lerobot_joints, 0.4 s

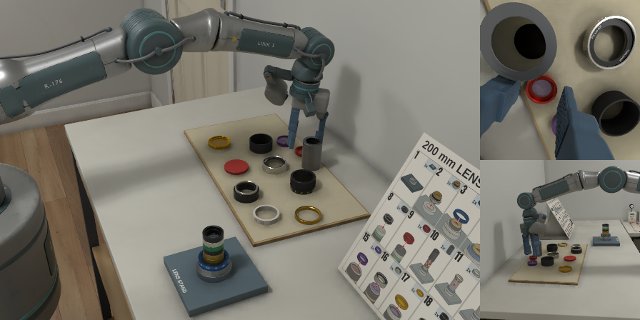R joints -1 71 36 4 78 -56, 776 32 42, -10 6 -99, -83 55 12, 46. Torso joints 163. Base. Camera 172 -1038 757, 33 78 -53, 92 -40 0
{"j1.pos": -1.2, "j2.pos": 70.9, "j3.pos": 36.3, "j4.pos": 3.9, "j5.pos": 78.2, "j6.pos": -56.1, "grip.pos": 51, "t1.pos": 163.3, "forward.pos": 0.0, "left.pos": 0.0, "turn_left.pos": 0.0}

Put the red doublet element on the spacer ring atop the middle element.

{"j1.pos": -1.2, "j2.pos": 71.3, "j3.pos": 36.8, "j4.pos": 3.9, "j5.pos": 77.2, "j6.pos": -56.2, "grip.pos": 51, "t1.pos": 163.3, "forward.pos": 0.2, "left.pos": -0.1, "turn_left.pos": 0.0}
